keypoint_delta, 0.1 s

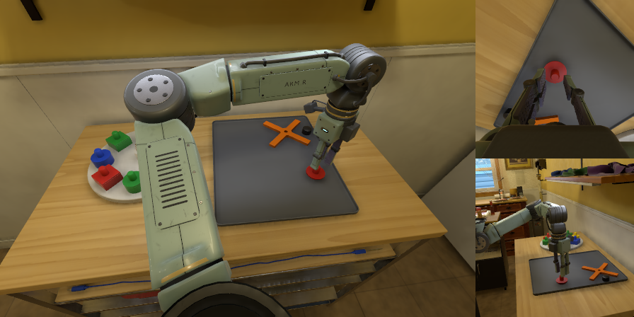R 223 411 401, 0 100 0, -78 0 -63, 32. Base. Head -7 45. Camera 1347, 0 71 70, 100 0 0

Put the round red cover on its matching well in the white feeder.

R500507500500500500500500500 B500500500
